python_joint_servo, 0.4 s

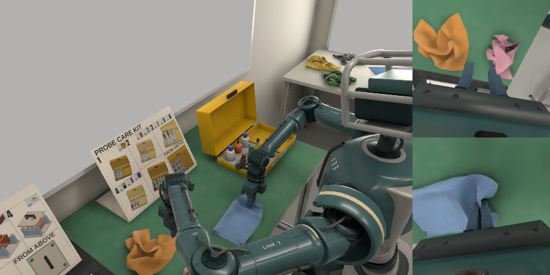R joints 83 26 -109 103 79 -64 79, 401 -50 814, 1 12 -99, 3 -99 -12, 4. L joints 103 64 -106 105 94 -83 -51, 445 323 955, 1 0 -100, -100 0 -1, 30. Torso joints 392. Base. Camera -7 807 1753, 49 -67 -56, -81 -59 0
right.servo_j([1.448, 0.455, -1.899, 1.805, 1.378, -1.111, 1.373])
right.gripper.move(0.004)
left.servo_j([1.789, 1.116, -1.857, 1.824, 1.639, -1.451, -0.885])
left.gripper.move(0.030)
torso.move(0.392)
base.move(0.000, 0.000, 0.000)

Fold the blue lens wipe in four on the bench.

right.servo_j([1.501, 0.422, -1.884, 1.818, 1.418, -1.208, 1.406])
right.gripper.move(0.000)
